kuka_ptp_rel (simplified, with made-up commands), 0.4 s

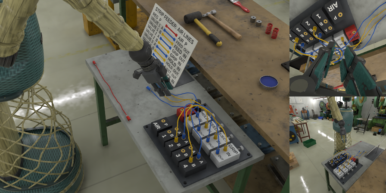R joints 155 25 -4 121 -73 -13 80, 705 -381 1016, 45 -1 -89, 44 87 21, 23. Torso joints 635. Base. Camera 431 -1490 2052, 12 72 -69, 99 -16 0

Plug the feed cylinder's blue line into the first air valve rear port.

PTP_REL {A1 -5.49, A2 -4.13, A3 8.59, A4 -1.42, A5 11.72, A6 -7.98, A7 6.62}
